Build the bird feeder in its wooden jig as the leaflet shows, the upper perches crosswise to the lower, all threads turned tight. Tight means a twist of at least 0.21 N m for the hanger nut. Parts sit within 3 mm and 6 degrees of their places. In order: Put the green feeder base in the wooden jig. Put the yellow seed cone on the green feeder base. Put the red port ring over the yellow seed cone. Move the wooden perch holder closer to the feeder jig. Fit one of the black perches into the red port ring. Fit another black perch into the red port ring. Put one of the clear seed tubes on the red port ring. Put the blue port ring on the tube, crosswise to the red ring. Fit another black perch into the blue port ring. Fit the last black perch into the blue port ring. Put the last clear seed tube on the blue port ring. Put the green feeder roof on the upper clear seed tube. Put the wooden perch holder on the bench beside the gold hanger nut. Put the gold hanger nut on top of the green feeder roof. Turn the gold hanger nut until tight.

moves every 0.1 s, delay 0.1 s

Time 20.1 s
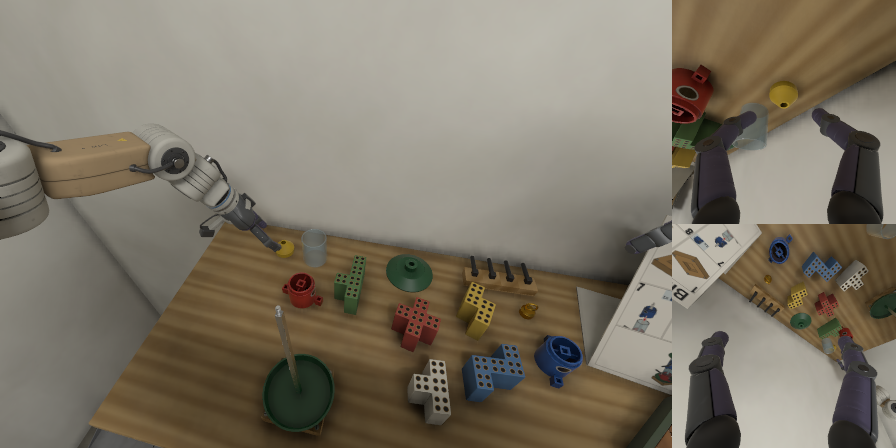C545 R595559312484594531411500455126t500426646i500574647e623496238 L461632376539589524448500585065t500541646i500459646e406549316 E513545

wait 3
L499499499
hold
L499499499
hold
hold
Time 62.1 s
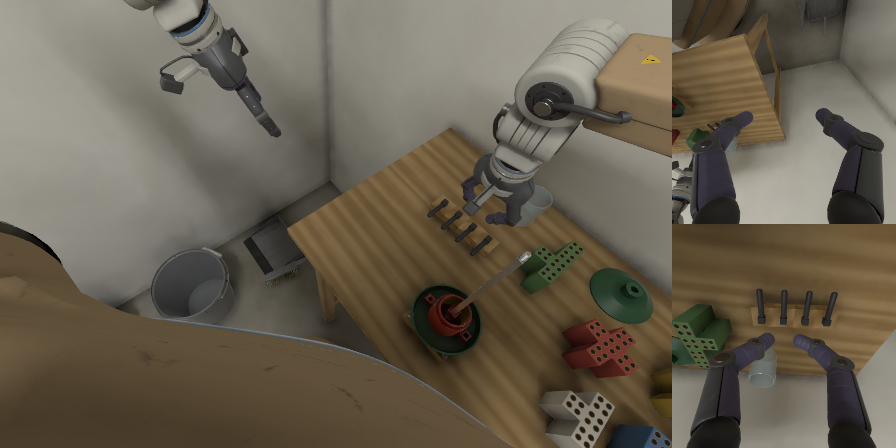C560 R567621327516598512439500579021t500481646i500519647e582531277 L470589357531594516456500590074t500546646i500455647e399520326 E523560

hold
hold
R502507499
R504517500
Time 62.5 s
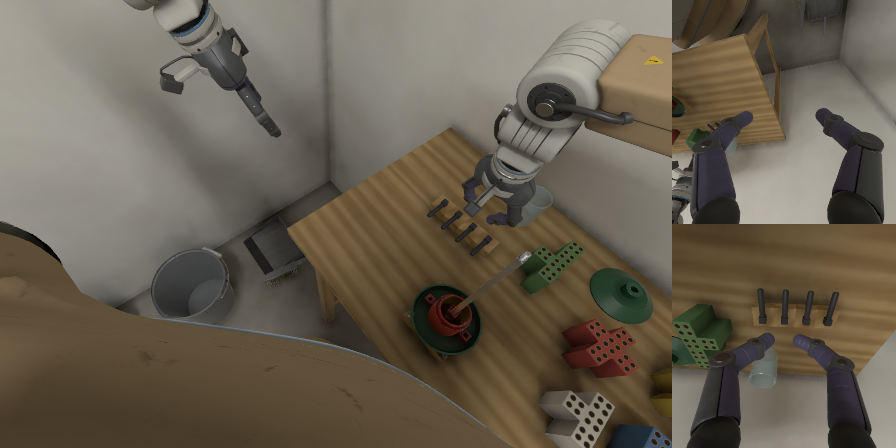C560 R568622327516598512439500579021t500481646i500519647e583532277 L470589357531594516456500590074t500546646i500455647e399520326 E523560

R505528502
R506533503
R505529502
R504523501
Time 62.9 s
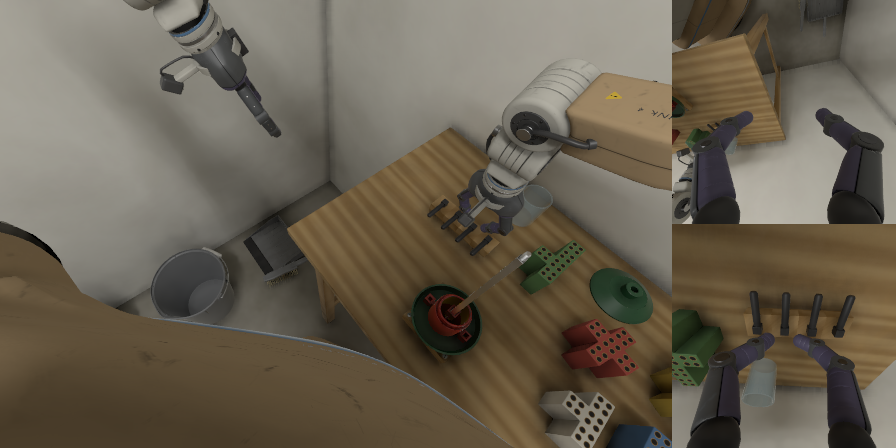C560 R570634329515598511439501579021t500481646i500519647e579541278 L470589357531594516456500590074t500546646i500455647e399520326 E523560

R503512499
hold
hold
Rt500505500i500496500
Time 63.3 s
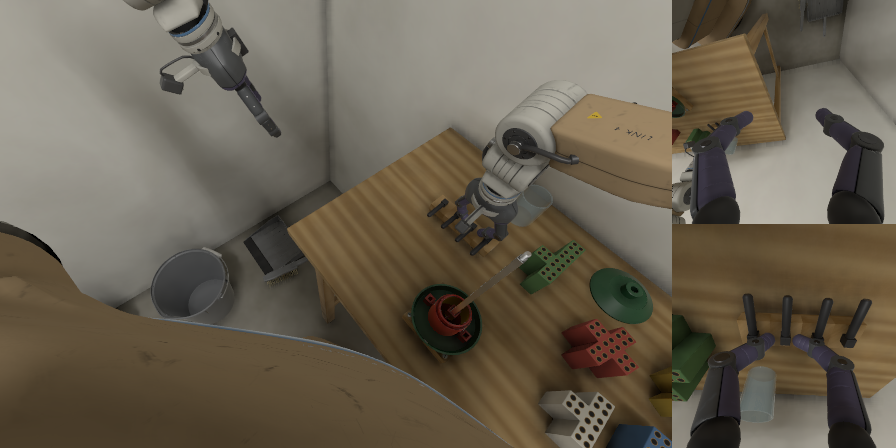C560 R571638329516598512439500579020t500481646i500518646e579543278 L470589357531594516456500590074t500546646i500455647e399520326 E523560

hold
Rt500505500i500496500
Rt500505500i500495500
Rt500505500
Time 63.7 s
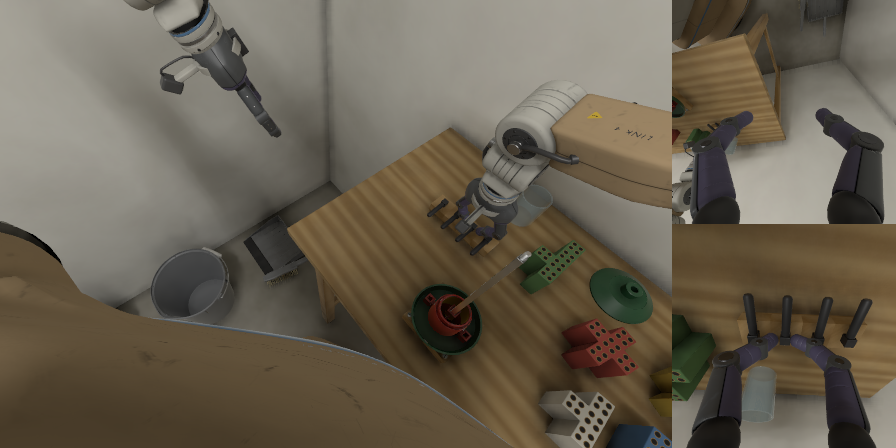C560 R571638329516598512439501579012t500486647i500514647e579543278 L470589357531594516456500590074t500546646i500455647e399520326 E523560

Rt500503499i500496499
Rt500506497i500492496
hold
Rt500506498i500491497
Rt500507498i500490497
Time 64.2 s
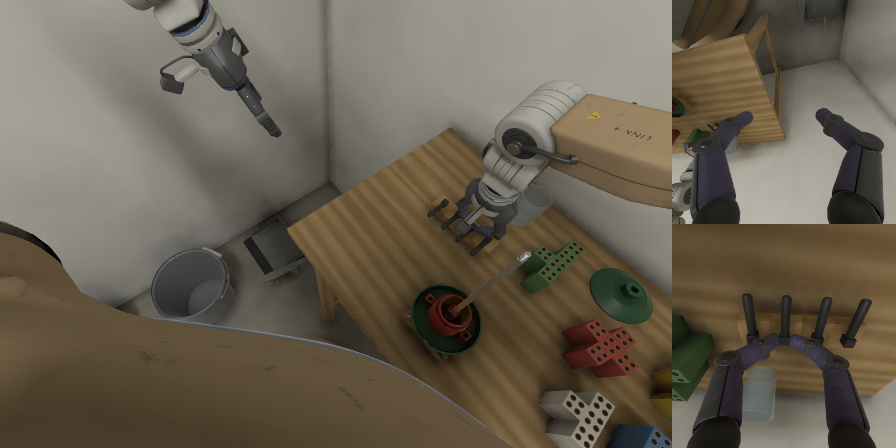C560 R571638329516598511439501579008t500488645i500512646e579543278 L470589357531594516456500590074t500546646i500455647e399520326 E523560

Ri500489496
R500497498t500508497i500488495
R500491498t500509496i500486494
R501482498t500510496i500485494
R501470498t500507497i500488495
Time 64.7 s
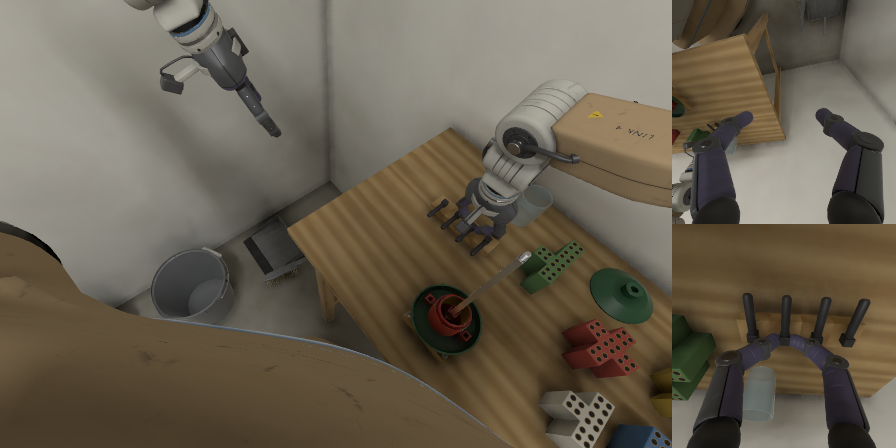C560 R570636329516598512439500579007t500489646i500512646e580541277 L470589357531594516456500590074t500546646i500455647e399520326 E523560

R501461498t500506498i500490497
R501448498t500507497i500489496e505462500
R501437498t500508497i500487495e502448497
R501434497t500510496i500485493e498445494
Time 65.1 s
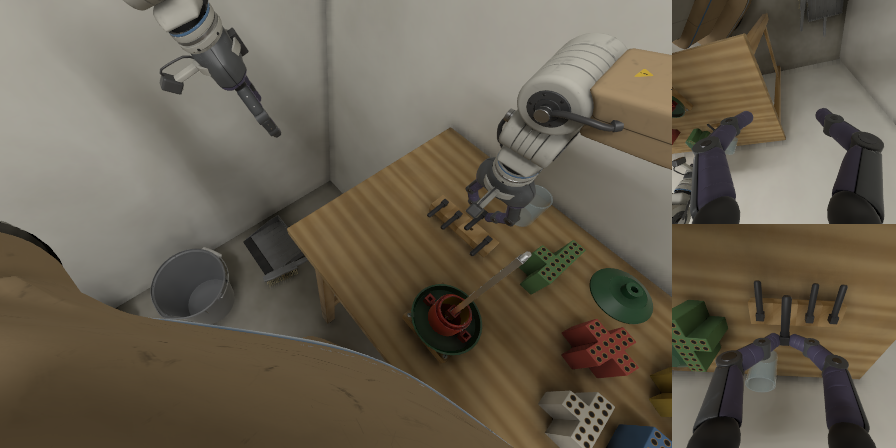C560 R571618329516598512439500579007t500488646i500512646e583526277 L470589357531594516456500590074t500546646i500455647e399521326 E523560

R501438497t500511495i500483492e494452492
R501451497t500513494i500481491e493465493
R501468498t500514493i500479490e493478495
R501485498
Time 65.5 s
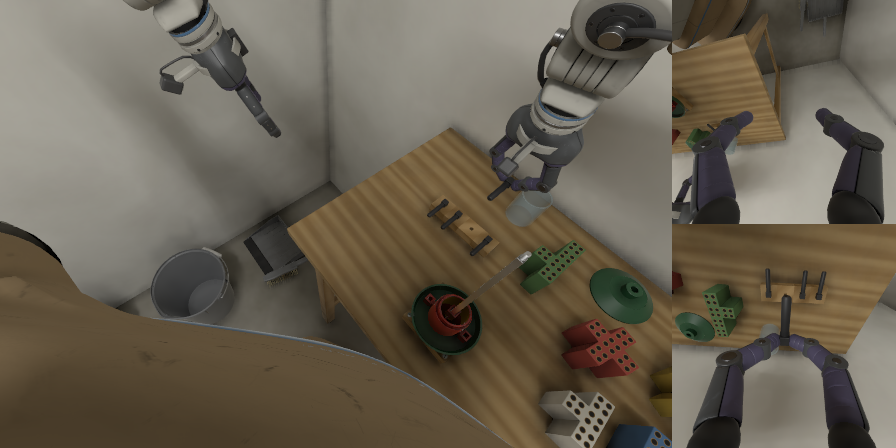C560 R571596329516598512439500579006t500489646i500512646e582510274 L470589357531594516456500590074t500546646i500455647e399520326 E523560

R501494499t500509496i500485494
Rt500505498i500491496
hold
hold
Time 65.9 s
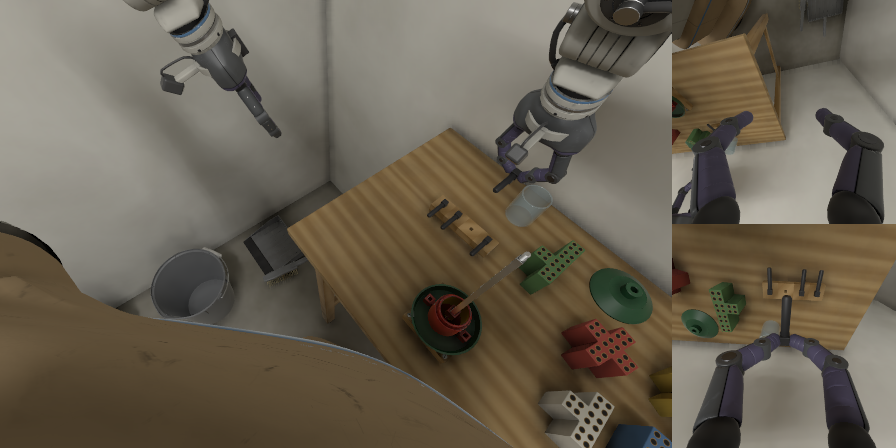C560 R571594329515598512439500579007t500488646i500512646e582509274 L470589357531594516456500590074t500546646i500455647e399521326 E523560

B498499492
B495498476
B492497458
B489496444
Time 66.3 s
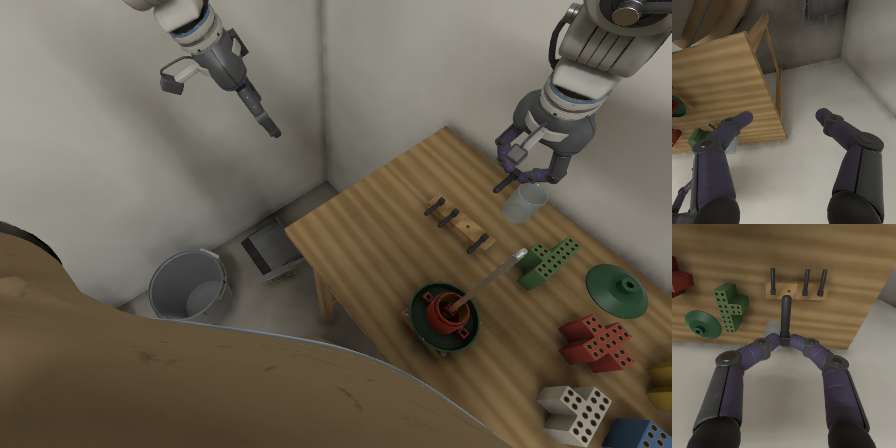C560 R571594329516598512439500579007t500488646i500512646e583509271 L470590357531594516456500590074t500546646i500455647e402520327 E523560

B487494435
B486494429
B486494429
B487495435
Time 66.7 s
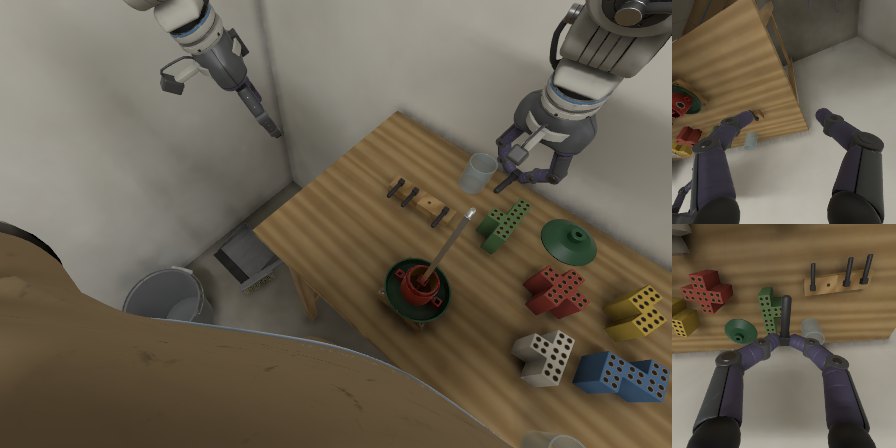C560 R571594329515598512439500579007t500488646i500512646e583509271 L470589357531594516456500590074t500546646i500455647e402520328 E523560

B489495445
B492497460
B496498477
hold
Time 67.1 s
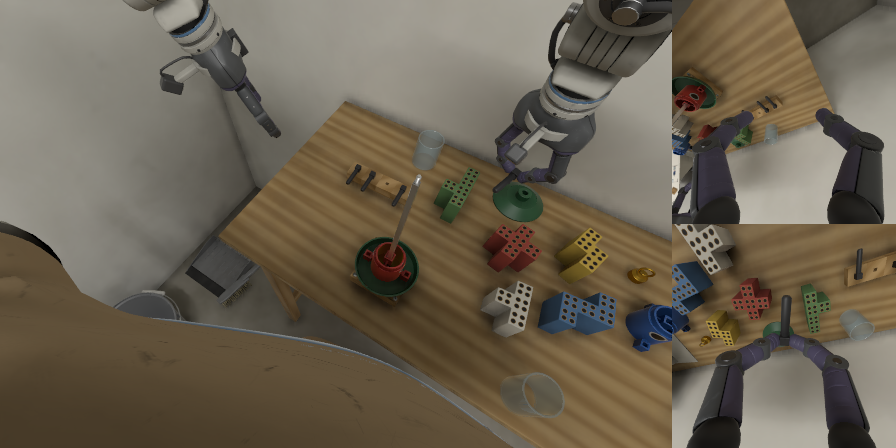C560 R571594329515598512439500579007t500488646i500512646e581509274 L470589358531594516456500590074t500546646i500455647e399521327 E523560

hold
hold
hold
hold
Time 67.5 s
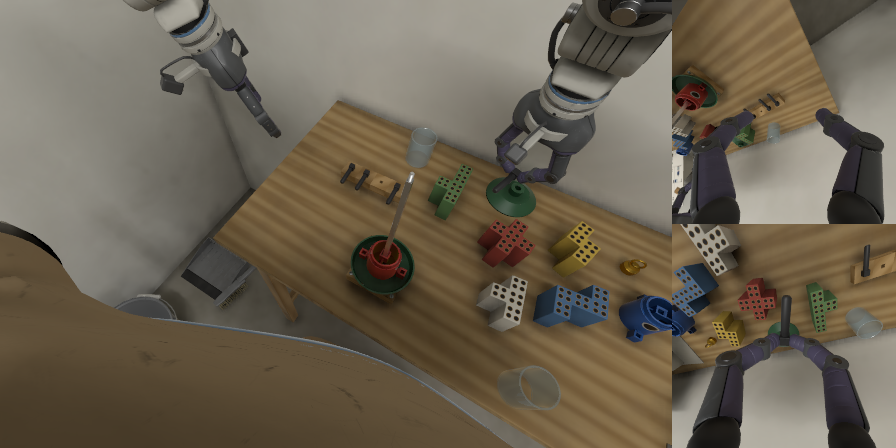C560 R571594329515598512439500579007t500488646i500512646e582509273 L470590357531594516456500590074t500546646i500455647e399521326 E523560

hold
hold
hold
R499506497500499500500
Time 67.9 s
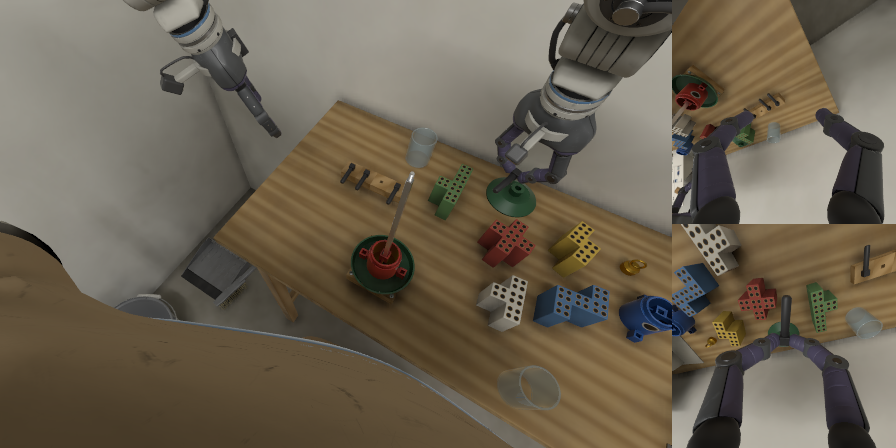C560 R571594329515598512439500579007t500488646i500512646e581509274 L470589357531594516456500590074t500546646i500455647e399521326 E523560

R498513495500497500500
R493515492500492500500
R487514488500486500500
R478515482500474500500
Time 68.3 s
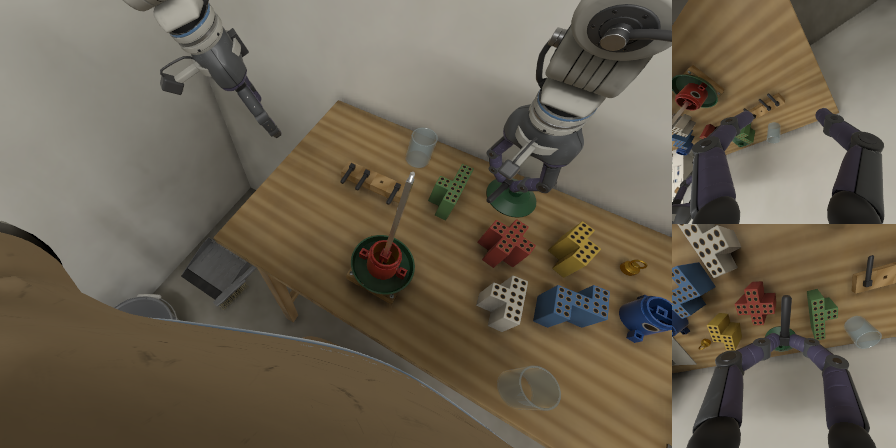C560 R568600327514598513430501572007t500488646i500512646e583512274 L470589357531594516456500590074t500546646i500455647e399521326 E523560

R471517478499462501500
R468517477499454501500t500507497i500489496
R469517478499451501500t500508497i500487495e504501499
R469517478499449501500t500510496i500485494e498501501
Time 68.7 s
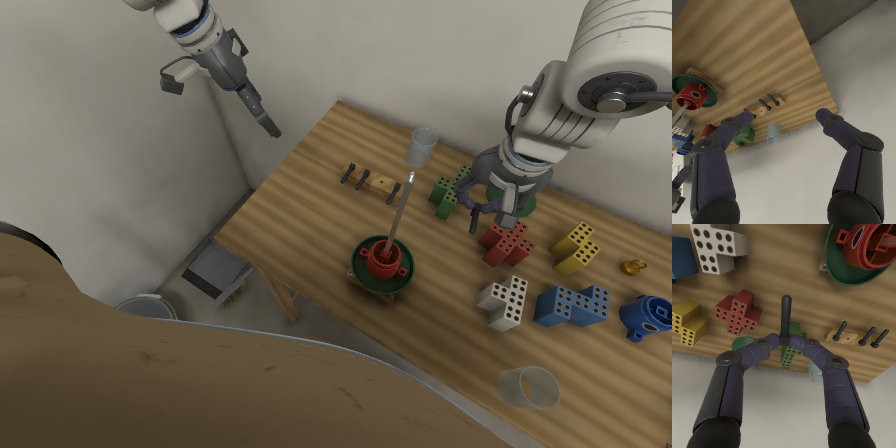C560 R555608319504598518402501519007t500488646i500512646e586512273 L470589357531594516456500590074t500546646i500455647e399521326 E523560

R471517479498449500500t500511495i500483492
R471518479498449500500t500513494i500481491
R470520479499449500500t500514494i500479490
R469522479499452500500
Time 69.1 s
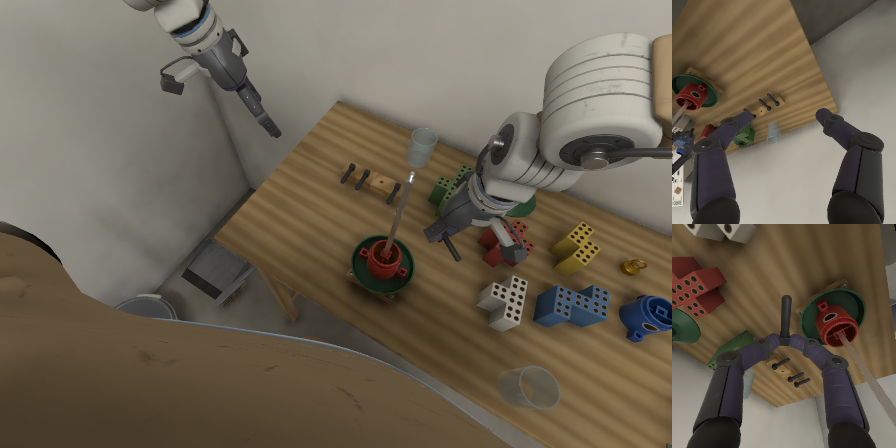C560 R542616311493599514414501449006t500489645i500512646e584514275 L470589357531594516456500590074t500546646i500455647e399521326 E523560

R469523479499456500500e479511508
R477520484499468500500
R485514489500481500500
R494507494500491501500t500511495i500482492e499510502
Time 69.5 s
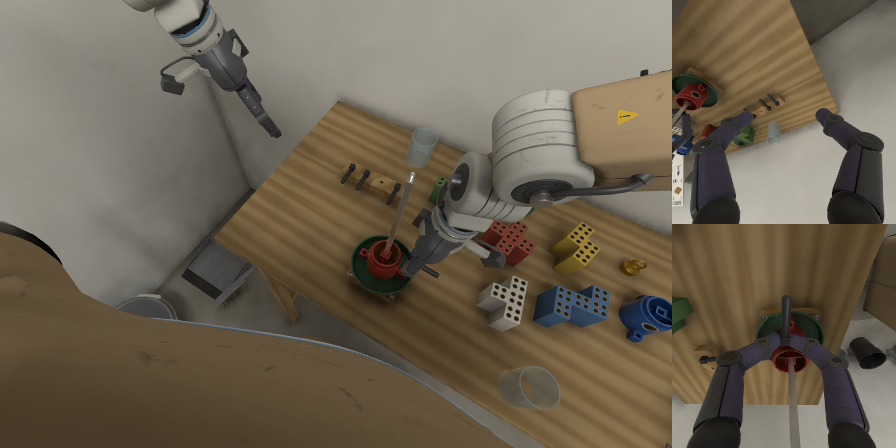C560 R532625305488599508447500415006t500489645i500512646e577519277 L470590357531594516456500590074t500546646i500455647e400521326 E523560

R499502497t500507497i500488495e502508501
Rt500505498i500490496
hold
hold
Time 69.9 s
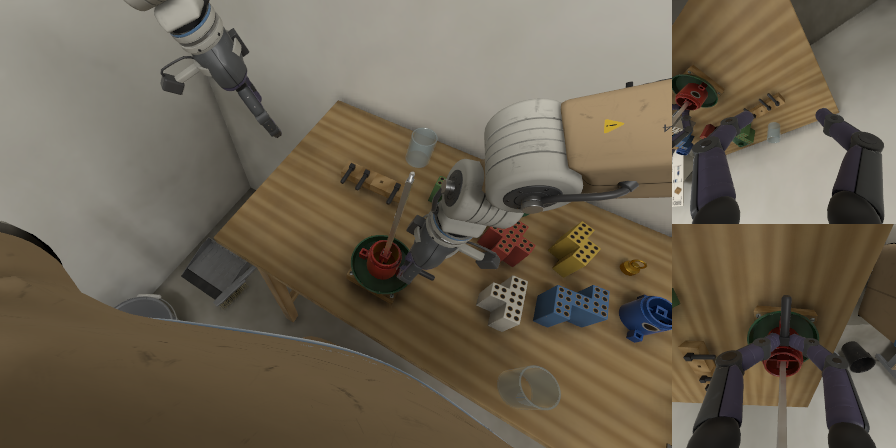C560 R531626304487599507450500414007t500488646i500512646e577520278 L470589357531594516456500590074t500546646i500455647e400521326 E523560

Ri500491496
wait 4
R501498499
hold
hold
hold
R499504499501501499500
R498510500502501499500e495514503
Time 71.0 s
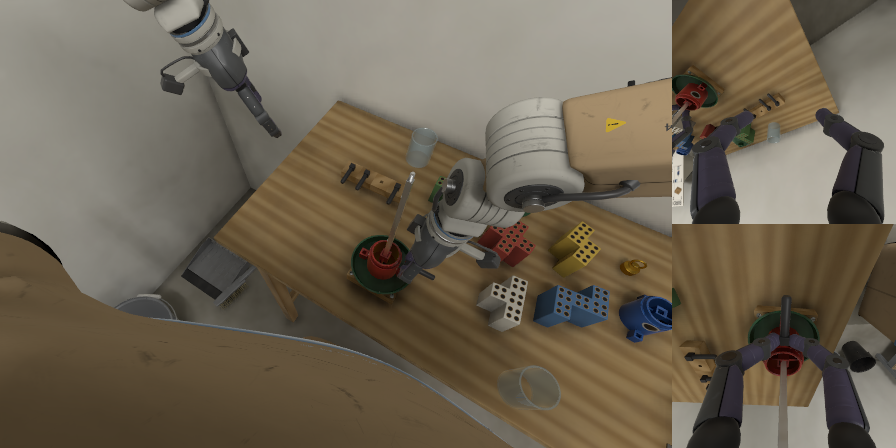C560 R531625304487599508449500414008t500488646i500512646e577521278 L470589357531594516456500590074t500546646i500455647e400521326 E523560

R498513499e497518503
R500512499e499516502
R501511498e500513501
R501509498e500510501
